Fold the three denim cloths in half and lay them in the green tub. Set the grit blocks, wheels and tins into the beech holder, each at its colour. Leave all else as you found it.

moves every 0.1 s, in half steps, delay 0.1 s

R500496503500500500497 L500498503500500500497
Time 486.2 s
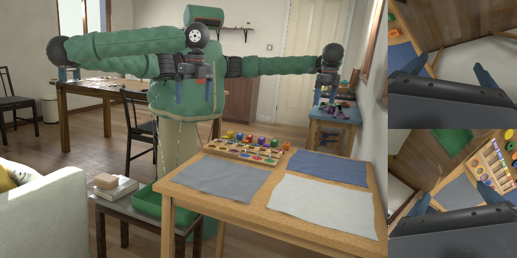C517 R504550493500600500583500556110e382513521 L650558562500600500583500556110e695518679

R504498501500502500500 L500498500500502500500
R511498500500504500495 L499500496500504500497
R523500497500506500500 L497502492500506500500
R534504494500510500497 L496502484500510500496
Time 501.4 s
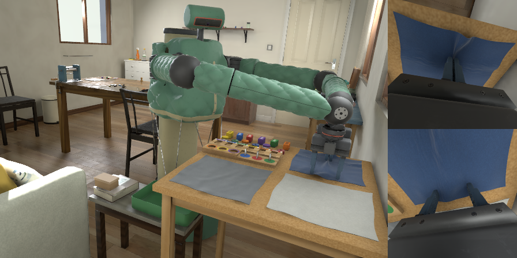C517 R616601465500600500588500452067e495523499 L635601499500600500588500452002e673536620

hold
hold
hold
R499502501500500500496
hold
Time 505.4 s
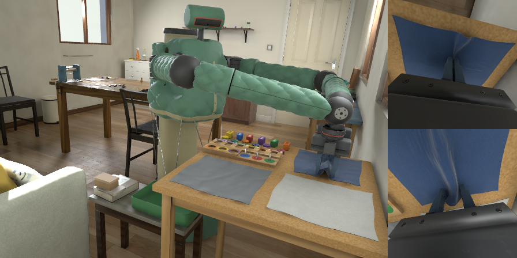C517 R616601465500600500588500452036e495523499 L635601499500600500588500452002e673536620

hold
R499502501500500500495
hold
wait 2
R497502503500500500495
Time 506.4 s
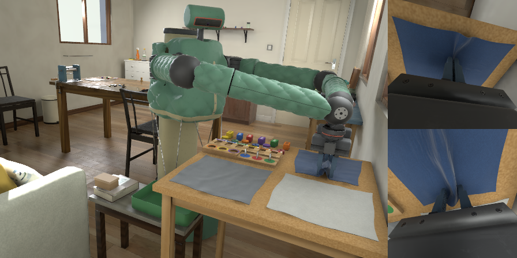C517 R616601465500600499588500452027e495523499 L635601499500600500588500452002e673536620

hold
hold
hold
R499502501500500500495
hold
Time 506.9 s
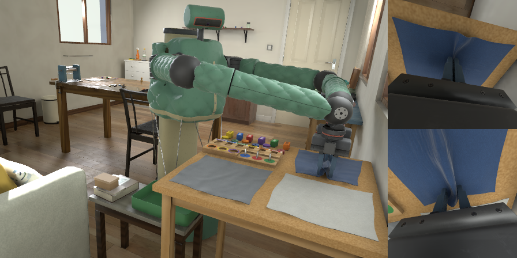C517 R616601465500600499588500452020e495523499 L635601499500600500588500452002e673536620

hold
hold
R499502501501500499495
hold
R499502501500500500500
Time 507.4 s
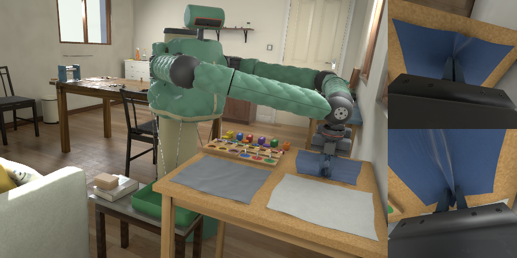C517 R616601465500600500588500452016e495523499 L635601499500600500588500452002e673536620

hold
R499502501500500500495
hold
hold
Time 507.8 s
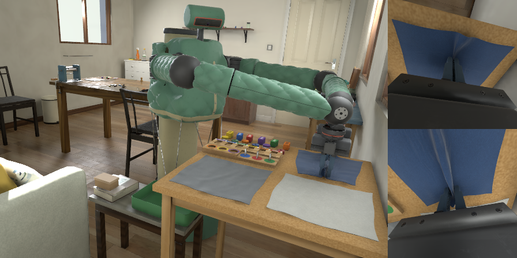C517 R616601465500600500588500452012e495523499 L635601499500600500588500452002e673536620

hold
R499502501500500500497
R499502501500500500505
R499502501500500500509
R499502501500500500490
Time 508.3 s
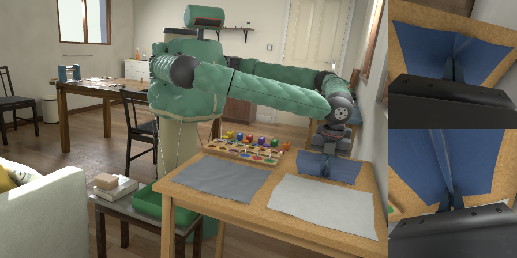C517 R616601465500600500588500452008e495523499 L635601499500600500588500452002e673536620

R499502501500500500497
hold
R499502501500500500504
hold
R499502501500500500495
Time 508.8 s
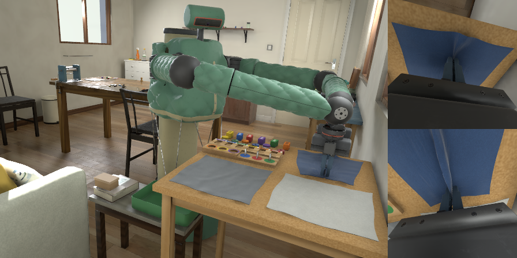C517 R616601465500600500588500452004e495523499 L635601499500600500588500452002e673536620

hold
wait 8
R499498501 L499498501
R499494501 L499494501
R497488503 L499486501
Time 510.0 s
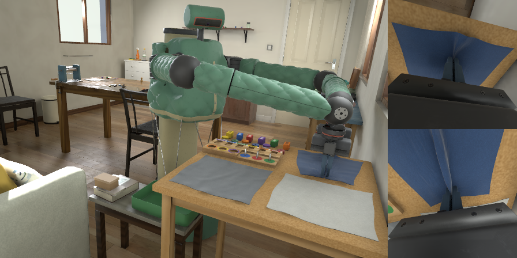C517 R616601465500600500588500452003e495523499 L635600499500600500588500452002e673536620

R497478503 L497476503
R497470503 L497466503
R499466504 L499462504
R500464503 L499458501
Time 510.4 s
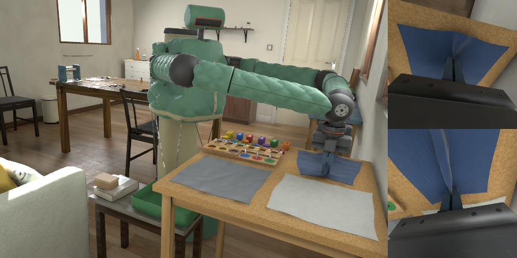C517 R616597465500600500588500452003e494521499 L634597499500600500588500452002e673535620

R499462501 L499458501
R499462501 L499458501
R497460503 L499456501
R499458504 L499452501
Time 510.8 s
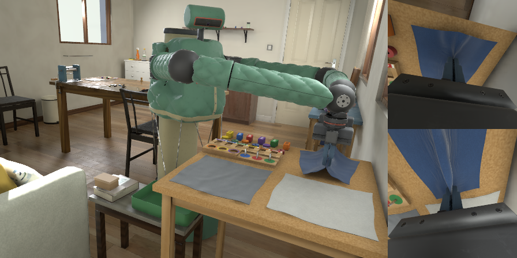C517 R615590465500600500588500452003e493518499 L634589499500600500588500452002e673532620

R497460503e520504503 L499454501e490484487
R499462501e521490507 L499456501e493484487
R499462501e521488507 L499456501e491486486
R499458501 L499456501
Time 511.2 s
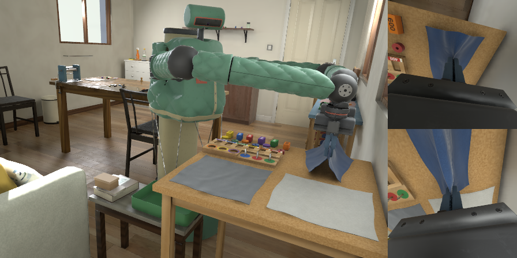C517 R615583465500600500588500452003e493514499 L634580499500600500588500452002e673527620

R497460503 L499454501
R499460501 L496456501
R500460503 L499454501
R500460503 L499456501
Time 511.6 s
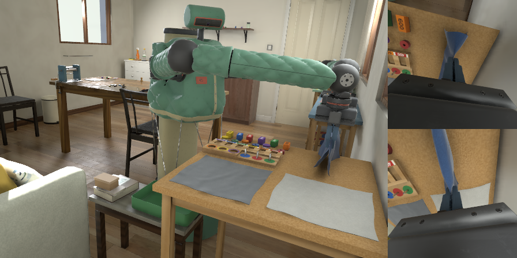C517 R615575465500600500588500452003e493510500 L634571499500600500588500452002e673523620

R497460503 L499456501
R497462503 L497458503
R499466501 L497460503e489486486
R499470501 L499466501
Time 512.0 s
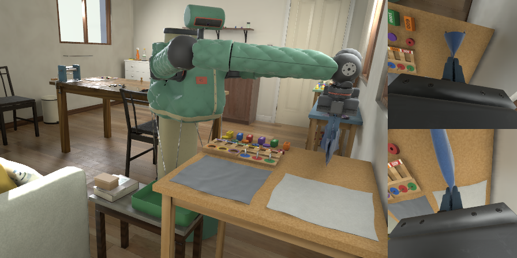C517 R615568465500600500588500452003e492507501 L634563499500600500588500452002e672519620

R499474501 L499472501
R499480501 L499480501
R500488503 L500484503
L500492503
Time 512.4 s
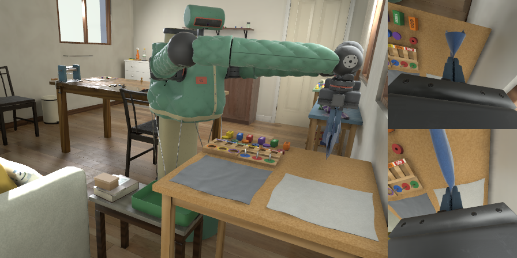C517 R615563465500600500588500452003e493504501 L634557499500600500588500452002e672516619

R499496501
hold
hold
hold
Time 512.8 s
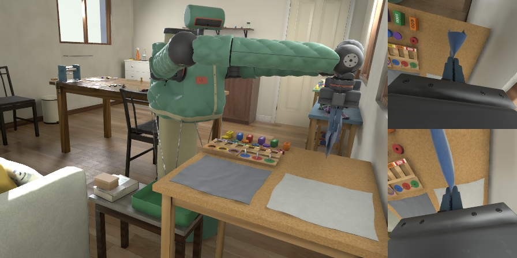C517 R615562465500600500588500452003e493504501 L634557499500600500588500452002e672516620

hold
hold
L499496501
R500492503 L499492501
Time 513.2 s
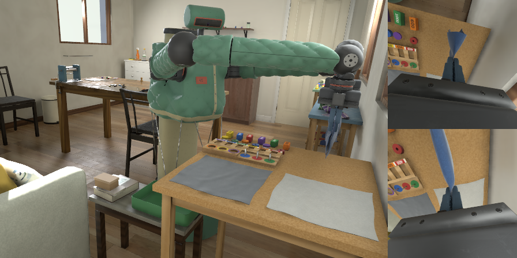C517 R615562465500600500588500452003e492504501 L634557499500600500588500452002e672516620

R500486503e521498504 L499484501e491496486
R497474503e521486504 L500474503e493484487
R497464503e520480503 L500464503e493476487
R497458503e521478501 L499460504e491476486
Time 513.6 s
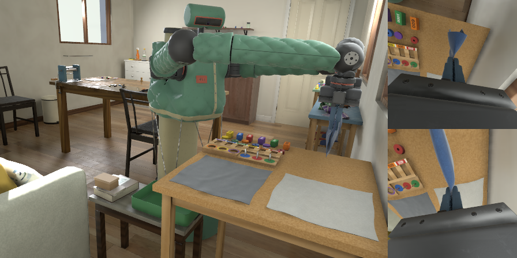C517 R615560465500600500588500452003e493501501 L634554499500600500588500452002e671513620

R499450501e523472503 L499452501e491468486
R499450501e523470503 L499450501e490466484
R500452503e523472503 L499450501e491466486
R500452503e523470503 L499452501e491466486
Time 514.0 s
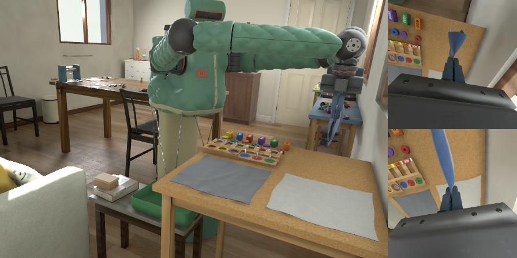C517 R615551465500600500588500452003e492493501 L634545499500600500588500452002e671504620

R499452501e523470503 L499452501e491466486
R499452501e523472503 L499454501e491468486
R499456501e523474503 L499456504e491470486
R499458501e523474503 L500458503e491470486
